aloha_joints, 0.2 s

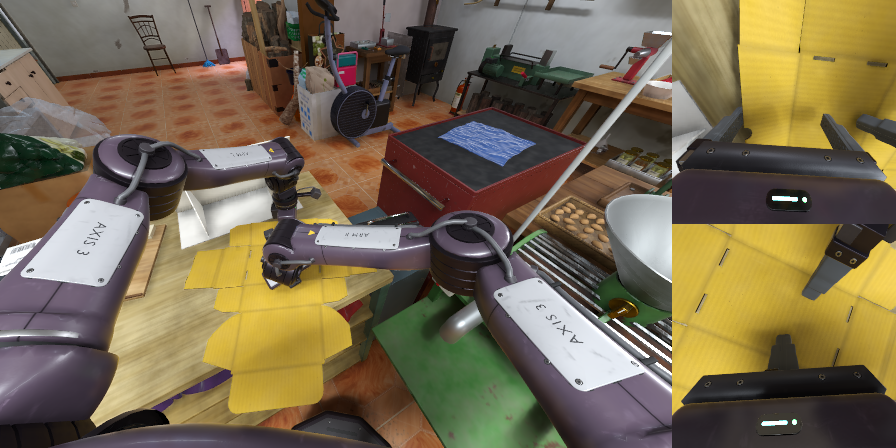R joints 82 -14 -106 71 -59 -30 128, 487 200 18, 47 20 -86, 64 -75 18, 0. L joints 97 20 -126 55 -65 25 -127, 620 228 38, -1 0 -100, -97 -25 1, 110. Torso joints 734. Base. Head 9 46. Camera 133 12 607, 69 10 -72, 15 -99 0
[1.692, 0.345, -2.204, 0.955, -1.139, 0.436, -2.219, 1.00, 1.426, -0.247, -1.846, 1.232, -1.029, -0.522, 2.232, 0.00, 0.734, 0.000, 0.000, 0.000, 0.150, 0.800]

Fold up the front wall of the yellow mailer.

[1.736, 0.409, -2.173, 1.089, -1.167, 0.398, -2.178, 1.00, 1.407, -0.256, -1.867, 1.200, -1.008, -0.510, 2.211, 0.00, 0.733, 0.000, 0.000, 0.000, 0.150, 0.800]
